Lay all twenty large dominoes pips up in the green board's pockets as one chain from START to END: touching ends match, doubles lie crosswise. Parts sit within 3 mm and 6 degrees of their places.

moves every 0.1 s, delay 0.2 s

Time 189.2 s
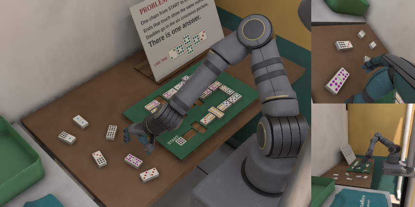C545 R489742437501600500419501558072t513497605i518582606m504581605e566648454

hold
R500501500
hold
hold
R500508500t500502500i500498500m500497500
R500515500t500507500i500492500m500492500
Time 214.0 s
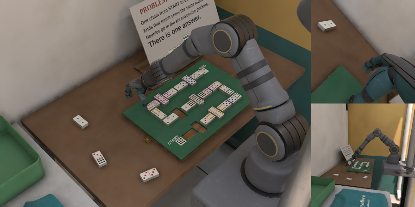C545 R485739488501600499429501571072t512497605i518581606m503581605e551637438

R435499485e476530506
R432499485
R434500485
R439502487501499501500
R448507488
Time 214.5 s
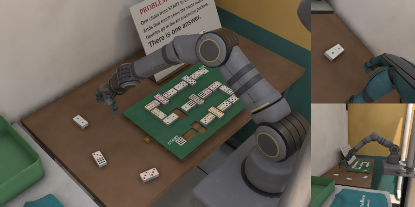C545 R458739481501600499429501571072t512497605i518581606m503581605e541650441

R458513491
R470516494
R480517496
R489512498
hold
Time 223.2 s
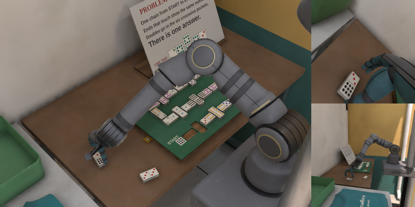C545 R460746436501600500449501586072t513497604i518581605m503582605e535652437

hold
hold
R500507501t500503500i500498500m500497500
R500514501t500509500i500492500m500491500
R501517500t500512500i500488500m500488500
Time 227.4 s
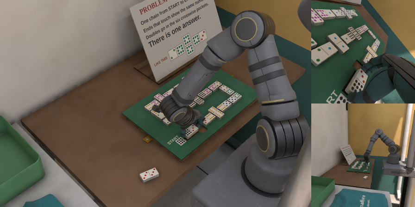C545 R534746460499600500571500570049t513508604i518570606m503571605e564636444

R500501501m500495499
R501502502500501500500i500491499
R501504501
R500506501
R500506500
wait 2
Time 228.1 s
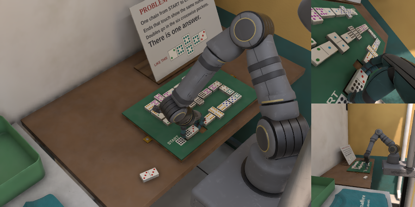C545 R534747460499600500572500569049t513508604i518570605m503571605e563637445

hold
R500500500500499500500t501509500i500495500m500497500
Rt500503500i500498500m500499500
Rt500499500i500501500m500501500
R500499501t500499500i500501500m500502500
R500498501t500499500i500502500m500502500
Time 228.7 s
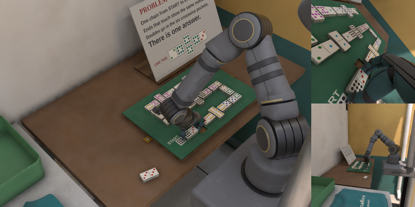C545 R534748460500600500572500570051t513507605i518570605m503571605e563637445

R500496501t500498500i500503500m500503500
R500492500t500494500i500506500m500506500
R500487499t500491500i500509500m500509500
R495480494499501500500
R489477488499502500500e502489490
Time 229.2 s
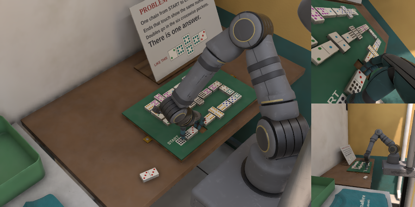C545 R534746460499600500571500570060t513503605i518576606m503576605e564635444

R480481478500505500500e493496494
R473489469500507500500e483505498
R466496460500509500500e471513500
R461499455500510500500e464516496
R458500452499511499500e454509479
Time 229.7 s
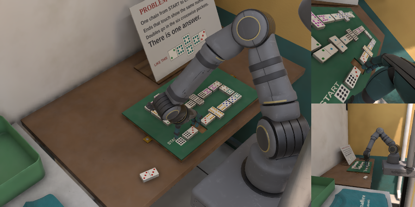C545 R527739452499600500576501565072t513497605i518581605m503582605e560634441

R457501451499511500500e449500459
R459501453499510500500e451496449
R463503457500509501500e459500451
R470508465500508501500e466507460
R477514473500506500500e472511468
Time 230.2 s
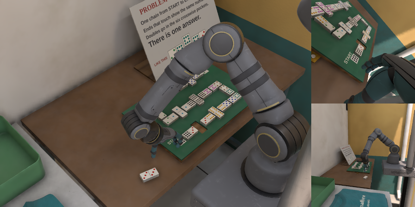C545 R509739431500600500585500552072t513497605i518581605m503582605e539636426

R484516482500504500500e479512477
R490516489500502500500e485511484
R495510495e492507492
R499505499e497503497
Re500500499
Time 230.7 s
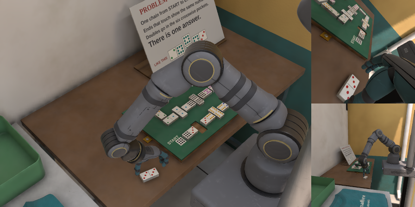C545 R500745421500600500589500546072t513497605i518581605m503582605e530641416

hold
hold
R501507501t500502500i500498500m500497500
R501515501t500508500i500492500m500492500e493508497
R501517500t500512500i500489500m500488500e492509496
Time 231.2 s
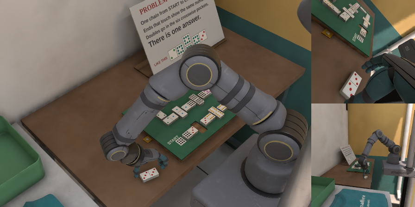C545 R500746421500600500589500546071t513497605i518581605m503581605e530641416

R500513500t500511500i500490500m500490500e494507496
Rt500504500i500498500m500498500
Rt500510500i499494500m500497500
R501501501t501516498i499490499m500495499
Rt501517498i500489499
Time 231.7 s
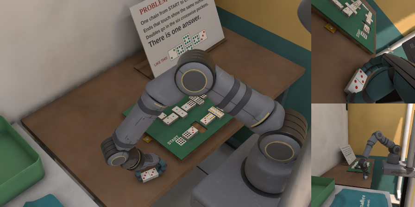C545 R500751421500600500589500546049t513509605i517570605m503571605e527644415

Rt501518498i500488499m500492499
Rt501518498i500488499
R500499501
R500497501t501517498e500497495
R500493501e502493493
R501487501500501500500t501516498i500490499m501494499e505489491
R506480506500505500500e509484492
R512475513500510500500t500515498e513479491
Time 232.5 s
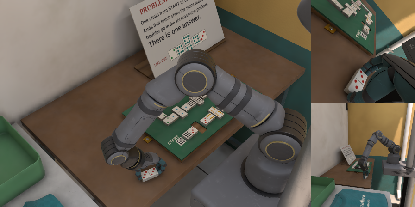C545 R500749421500600500589500545049t513508605i518570605m503570605e528642413

R520473523500518500500m500494499e517477496
R528475532499524500500i499491499
R535483540499530500500t501514499i499492499m500495499
R540491546500534500500t501513499
R543497549500537500500
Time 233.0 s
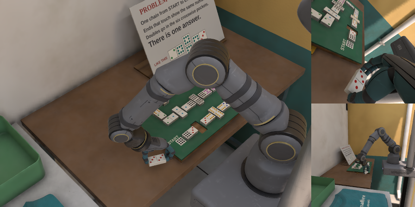C545 R509739431499600500598501520049t512508604i518569605m504570605e535634413

R544499550500538500500
R545500550500538499500
R544500549500538499500
R541500546500535499500e511507525
R537500542500532500500
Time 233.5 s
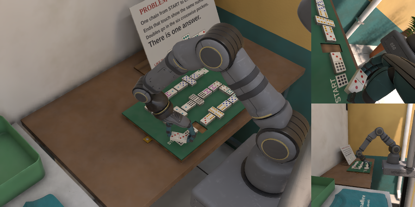C545 R528739452500600500593500463049t513508604i518570605m504570605e542633425

R531502534500526500500
R525506527500521500500
R516510519500514500500e500511514
R510513512501508500500t501512499i500493499e494512508
R505514506501504500500e492511504
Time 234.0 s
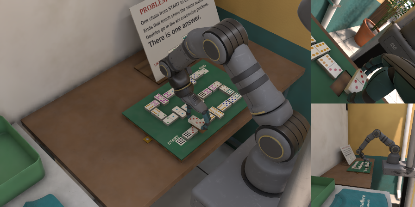C545 R541741467500600500572500430049t513508604i518570605m504570605e545638435

R502514502
hold
R500504500
hold
hold
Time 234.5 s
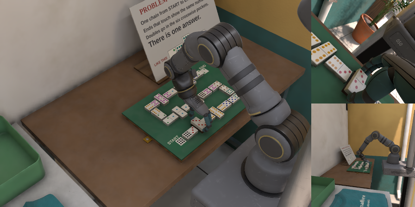C545 R542745468500600501569501428049t513508604i518570605m504570605e543641436

R501501500500499500500
R501502500500498500500
R501504499500497500500
R501505499
R500506500
R500505500
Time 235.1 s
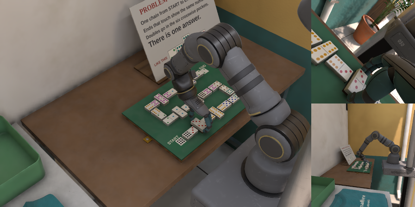C545 R542747468500600501571501430049t513508604i518570605m504570605e543642436

hold
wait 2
Rt500509500i500495500m499497500
R500500500499499500500t500503500i500499500m500499500
Rt500499500i500501500m500501500
R500499500t500499500i500502500m500502500
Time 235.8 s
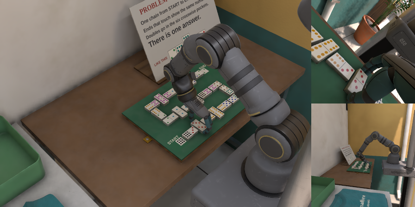C545 R542748468500600501571501430050t513507604i518570605m503569605e542642437

R501498501t500498500i500502500m500502500
R501496501t500498500i500503500m500503500
R501491501t500495500i500506500m500506500
R501485501t500490500i500511500m500511500
R505478507500498500500m500510500
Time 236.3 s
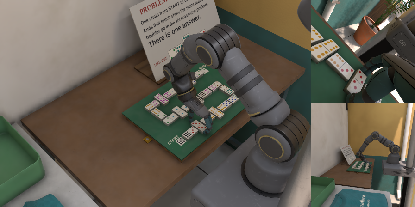C545 R542747468500600500572500431056t513504604i518573605m503573605e543642436

R510475516500493500500i500506500
R519475529500486500500t499498500
R526477539500480500500
R533472549500475500500
R537465555500472500500
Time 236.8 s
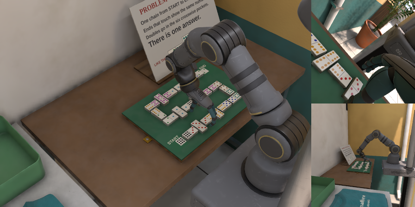C545 R546738474500600500579500438076t513495605i518584605m503583605e546637435

R538461555501472500500
R535463552501473500500
R529469543501478500500
R522476534500482499500
R515484523500488499500
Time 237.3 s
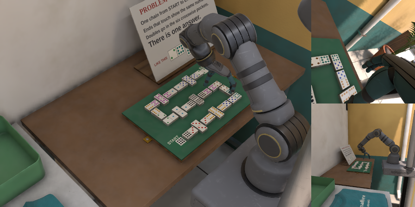C545 R562723497499600500597501474076t512495605i518584605m503583605e553634437

R510490515501492499500
R505495508501496500500
hold
hold
hold
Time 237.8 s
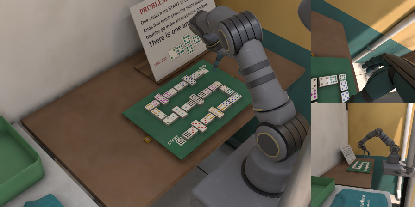C545 R567717505500600500599500489076t512495605i518584605m503583605e555633437

hold
hold
hold
hold
hold
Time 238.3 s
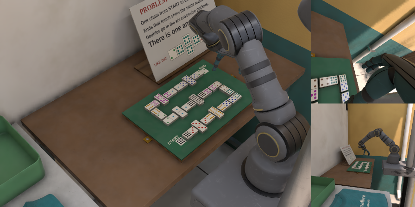C545 R567717505500600500599500489076t512495605i518584605m503583605e555633437

hold
hold
hold
hold
hold
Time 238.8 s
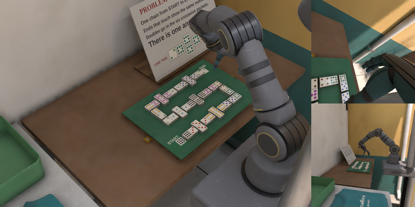C545 R567717505500600500599500489076t512495605i518584605m503583605e555633437

done
